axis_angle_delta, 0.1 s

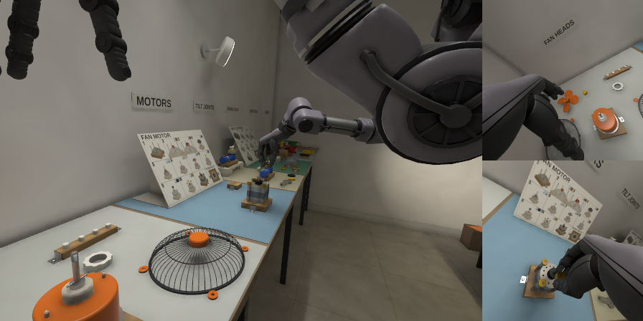R 437 -499 184, 0 -1 -100, 83 -56 0, 11, tips 15 34 124, 22 60 125, 5 61 125, -12 43 56, -28 40 51. L 602 157 394, 0 0 -100, -100 0 0, 96, tips 15 12 123, 26 -105 124, 5 -106 125, -16 -106 122, -40 -102 103. Base. Camera 406 342 360, 15 -97 -20, -99 -16 5

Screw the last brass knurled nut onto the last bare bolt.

right position: -0.7 -3.6 -1.9; rotation: 0.06 0.01 1.00 7.5; gripper: 0.0; thumb: 0.1 1.3 -0.4; index: -0.1 -0.7 -0.2; middle: 0.0 -0.7 -0.3; ring: 0.0 -0.1 0.0; little: 0.0 -0.1 0.1
left position: 0.0 0.0 0.0; rotation: 0.95 -0.28 0.12 0.1
base: 0.0 0.0 0.0
